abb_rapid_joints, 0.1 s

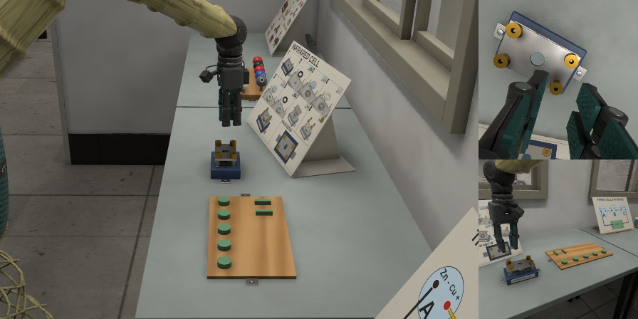R joints 139 -14 37 78 -17 -61 35, 745 226 142, 1 1 -100, -17 99 0, 31. Torso joints 467. Camera 681 -1275 728, 6 90 -43, 100 -5 2
MoveAbsJ [138.6,-13.6,37.0,78.3,-17.2,-61.0,35.1], vmax, fine, tool0;
g_MoveTo 30.6;
Set_torso [467.2];

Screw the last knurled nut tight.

MoveAbsJ [142.4,-12.3,38.3,80.5,-16.1,-62.8,35.2], vmax, fine, tool0;
g_MoveTo 30.3;
